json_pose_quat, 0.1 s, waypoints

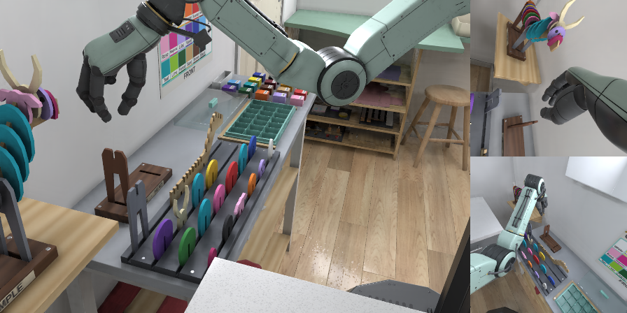R 733 347 254, 22 -13 -97, 68 73 6, 15, tips 19 39 149, 30 74 151, 8 74 150, -13 48 79. Base. Camera 343 1002 580, 21 -84 -50, -97 -26 3
{"arm": {"position": [0.733, 0.347, 0.254], "rotation": [0.126, 0.369, 0.921, -0.018], "gripper": 0.015, "thumb": [0.019, 0.039, 0.149], "index": [0.030, 0.074, 0.151], "middle": [0.008, 0.074, 0.150], "ring": [-0.013, 0.048, 0.079]}, "base": [0.000, 0.000, 0.000]}

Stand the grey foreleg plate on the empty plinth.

{"arm": {"position": [0.713, 0.367, 0.253], "rotation": [0.122, 0.443, 0.887, -0.032], "gripper": 0.016, "ring": [-0.014, 0.049, 0.079]}, "base": [0.001, 0.000, 0.000]}
